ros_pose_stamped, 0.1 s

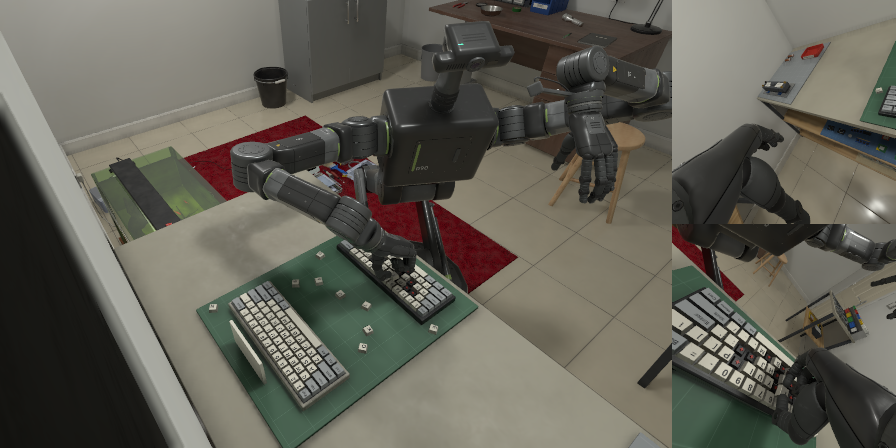R 492 -198 44, 22 9 -97, -39 92 -1, 4, tips 17 33 106, 18 59 108, 7 44 69, -10 41 61, -21 41 55. L 458 172 243, 0 0 -100, -100 0 0, 96, tips 15 12 123, 21 -106 124, 4 -106 125, -13 -107 122, -28 -104 102. Base. Camera 1112 -401 754, -75 9 -65, 13 99 -2
right_pose: {position: {x: 0.4918, y: -0.1976, z: 0.0436}, orientation: {x: -0.198, y: 0.973, z: 0.021, w: 0.115}}
right_gripper: {position: 0.0037}
right_thumb: {thumb_x: 0.0175, thumb_y: 0.0330, thumb_z: 0.1063}
right_index: {index_x: 0.0181, index_y: 0.0594, index_z: 0.1081}
right_middle: {middle_x: 0.0067, middle_y: 0.0439, middle_z: 0.0686}
right_ring: {ring_x: -0.0095, ring_y: 0.0412, ring_z: 0.0610}
right_little: {little_x: -0.0215, little_y: 0.0405, little_z: 0.0551}
left_pose: {position: {x: 0.4577, y: 0.1718, z: 0.2432}, orientation: {x: -0.708, y: 0.706, z: -0.001, w: 0.001}}
left_gripper: {position: 0.0960}
left_thumb: {thumb_x: 0.0151, thumb_y: 0.0120, thumb_z: 0.1231}
left_index: {index_x: 0.0211, index_y: -0.1057, index_z: 0.1242}
left_middle: {middle_x: 0.0040, middle_y: -0.1062, middle_z: 0.1253}
left_ring: {ring_x: -0.0125, ring_y: -0.1069, ring_z: 0.1215}
left_little: {little_x: -0.0281, little_y: -0.1044, little_z: 0.1022}
base: {forward: 0.0000, left: 0.0000, turn_left: 0.000}

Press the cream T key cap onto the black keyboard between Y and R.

right_pose: {position: {x: 0.4842, y: -0.1928, z: 0.0412}, orientation: {x: -0.249, y: 0.962, z: 0.031, w: 0.110}}
right_gripper: {position: 0.0003}
right_thumb: {thumb_x: 0.0174, thumb_y: 0.0347, thumb_z: 0.1050}
right_index: {index_x: 0.0183, index_y: 0.0564, index_z: 0.1068}
right_middle: {middle_x: 0.0066, middle_y: 0.0437, middle_z: 0.0689}
right_ring: {ring_x: -0.0096, ring_y: 0.0408, ring_z: 0.0612}
right_little: {little_x: -0.0212, little_y: 0.0400, little_z: 0.0553}
left_pose: {position: {x: 0.4581, y: 0.1720, z: 0.2431}, orientation: {x: -0.708, y: 0.706, z: -0.001, w: 0.002}}
base: {forward: 0.0000, left: -0.0001, turn_left: 0.000}
